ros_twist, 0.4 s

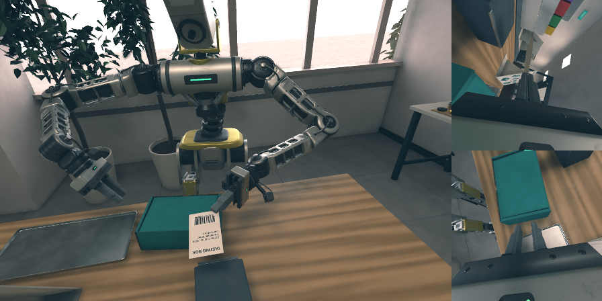R 413 -239 156, 0 59 -81, 100 1 0, 20. L 497 57 169, 79 -60 -9, 14 3 99, 0. Base. Camera 943 115 584, -88 -5 -48, -2 100 -6

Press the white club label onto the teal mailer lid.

right_twist: {linear: {x: 0.000, y: 0.000, z: 0.000}, angular: {x: 0.00, y: 0.00, z: 0.00}}
right_gripper: {position: 0.020}
left_twist: {linear: {x: -0.220, y: -0.153, z: -0.017}, angular: {x: -0.12, y: 0.20, z: -0.22}}
left_gripper: {position: 0.000}
cmd_vel: {linear: {x: 0.000, y: 0.000}, angular: {z: 0.000}}
